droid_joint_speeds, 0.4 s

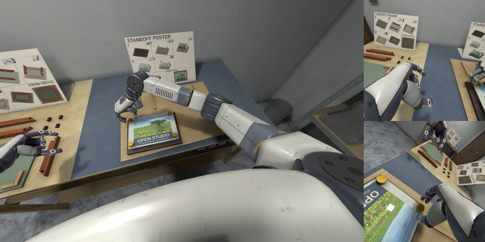R joints 61 2 -66 70 76 -68 -35, 533 147 75, 0 0 -100, -3 100 0, 38, tips 15 20 125, 24 73 126, 6 73 125, -10 40 66, -21 39 59. L joints 29 111 -63 126 9 -5 136, 428 401 150, 28 -58 -77, -90 -44 0, 38, tips 11 -9 124, 21 -88 125, 5 -36 72, -9 -34 63, -20 -35 59. Torso joints 704. Base. Head -15 56. Camera 119 -18 583, 54 -14 -83, -26 -97 0

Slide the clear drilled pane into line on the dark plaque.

[0.00, -0.05, 0.01, -0.14, 0.11, -0.06, -0.30, 0.60, 0.000, 0.000, 0.000, 0.000, 0.000, 0.000, 0.000, 0.000, 0.000, 0.000, 0.000, 0.000, 0.000, 0.000, 0.000, 0.00, 0.00, 0.00, 0.00, 0.00, 0.00, 0.00, 0.61, 0.000, 0.000, 0.000, 0.000, 0.000, 0.000, 0.000, 0.000, 0.000, 0.000, 0.000, 0.000, 0.000, 0.000, 0.000, 0.000, 0.000, 0.000, 0.000, 0.00, 0.00]
